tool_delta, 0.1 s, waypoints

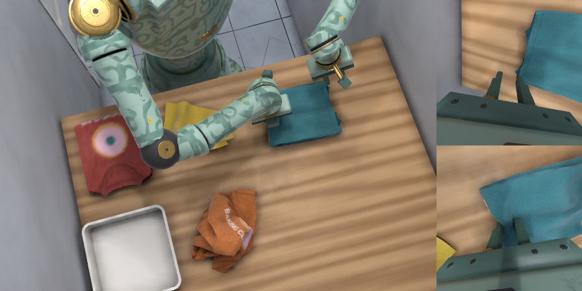R 143 1284 411, 21 98 4, 95 -21 21, 24. L 309 1221 510, 33 94 -3, -92 32 -22, 30. Base. Camera 1302, -1 97 25, 100 1 0

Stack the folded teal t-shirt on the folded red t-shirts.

R500504503501500500490 L500500500499500500500 B500500500
